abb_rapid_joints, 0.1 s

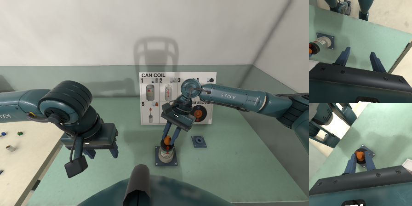R joints 74 44 -81 112 -73 81 -70, 339 -87 951, -36 36 -86, 71 71 0, 25. L joints 88 44 -81 139 -86 96 -89, 280 129 1002, 0 0 -100, 8 100 0, 60. Torso joints 409. Base. Camera 113 -9 1344, 74 -8 -67, -10 -99 0
T_ROB_R: MoveAbsJ [73.8,43.9,-80.6,112.0,-73.0,81.3,-69.7], vmax, fine, tool0;
T_ROB_R: g_MoveTo 25.5;
T_ROB_L: MoveAbsJ [87.9,43.5,-81.5,138.8,-85.5,95.7,-89.4], vmax, fine, tool0;
T_ROB_L: g_MoveTo 59.8;
Set_torso [408.7];
Set_base [0.0,0.0,0.0];

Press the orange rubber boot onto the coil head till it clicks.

T_ROB_R: MoveAbsJ [73.5,44.0,-80.8,112.2,-73.4,81.0,-69.8], vmax, fine, tool0;
T_ROB_R: g_MoveTo 0.0;
